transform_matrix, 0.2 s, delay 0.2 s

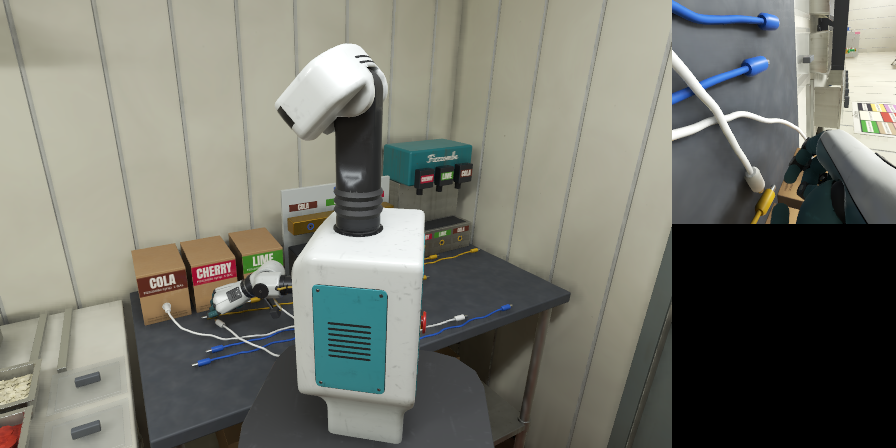R 483 -493 43, 55 -47 -69, 64 77 -1, 11, tips 17 28 106, 17 65 107, 6 44 73, -10 40 65, -21 39 59. Base. Camera -86 541 753, 19 -92 -35, -98 -20 0
matrix: -0.530 0.642 0.554 0.483 0.438 0.767 -0.469 -0.493 -0.726 -0.006 -0.687 0.043; gripper: 0.011; thumb: 0.017 0.028 0.106; index: 0.017 0.065 0.107; middle: 0.006 0.044 0.073; ring: -0.010 0.040 0.065; little: -0.021 0.039 0.059
base: 0.000 0.000 0.000

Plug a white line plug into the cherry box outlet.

matrix: -0.571 0.562 0.599 0.486 0.383 0.827 -0.411 -0.488 -0.726 -0.005 -0.687 0.026; gripper: 0.012; middle: 0.006 0.044 0.074; ring: -0.010 0.040 0.066; little: -0.021 0.039 0.060
